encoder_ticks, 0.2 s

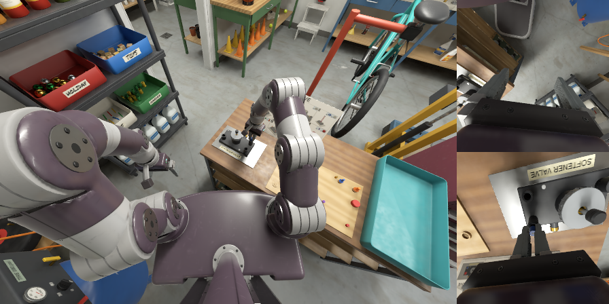R joints -4 52 13 86 1 29 38, 503 -154 112, -1 1 -100, 57 82 0, 13. L joints 19 -19 31 137 0 31 -19, 235 248 280, 0 0 -100, 0 100 0, 94. Torso joints 848. Base. Camera 7 -2 855, 48 -1 -88, -3 -100 0
1999,2635,2200,3026,2056,2382,2483,13,2261,1832,2401,3608,2049,2398,1834,94,848,0,0,2048

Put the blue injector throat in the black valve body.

1999,2648,2204,3018,2056,2372,2483,10,2260,1833,2401,3608,2049,2398,1835,94,848,0,0,2048
